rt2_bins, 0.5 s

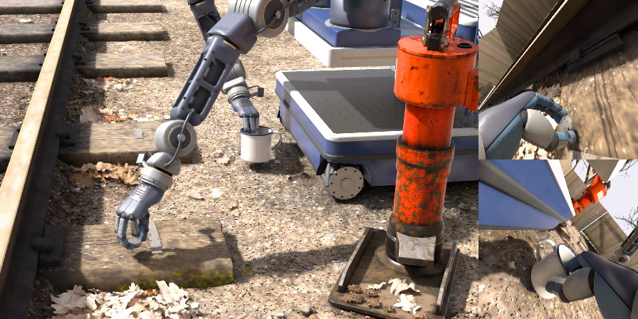R 428 -10 66, -5 27 -96, -16 95 28, 0, tips 13 32 104, 18 42 106, 4 42 105, -11 50 101. L 771 541 74, 1 1 -100, -75 -66 -2, 23, tips 12 -18 104, 20 -53 106, 5 -53 105, -8 -35 48. Camera 782 1777 745, -16 -91 -38, -99 17 2

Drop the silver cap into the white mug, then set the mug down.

0 174 166 182 127 128 103 253 128 131 125 128 126 127 128 127 127 128 128 128 103 75 182 130 124 72 229 128 131 129 128 128 128 128 128 128 128 128 128
